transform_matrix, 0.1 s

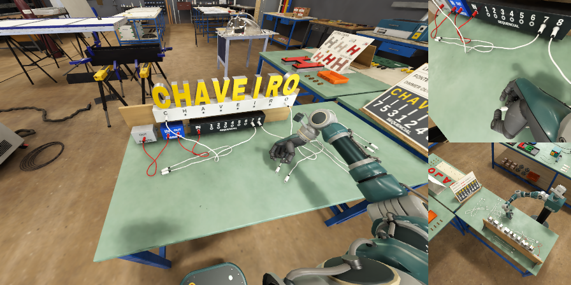R 425 -351 59, -60 45 -66, 80 26 -54, 10, tips 18 29 106, 18 65 107, 7 43 74, -10 41 66, -22 39 60. Base. Head -11 46. Camera 132 -21 548, 68 -14 -72, -20 -98 0
matrix: 0.067 0.800 -0.597 0.425 0.852 0.265 0.451 -0.351 0.519 -0.539 -0.664 0.059; gripper: 0.010; thumb: 0.018 0.029 0.106; index: 0.018 0.065 0.107; middle: 0.007 0.043 0.074; ring: -0.010 0.041 0.066; little: -0.022 0.039 0.060
base: 0.000 0.000 0.000
head: -0.200 0.799

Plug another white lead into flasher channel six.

matrix: -0.119 0.811 -0.573 0.415 0.793 0.425 0.437 -0.366 0.598 -0.402 -0.693 0.050; gripper: 0.011; index: 0.018 0.065 0.108; middle: 0.007 0.044 0.074
head: -0.199 0.799
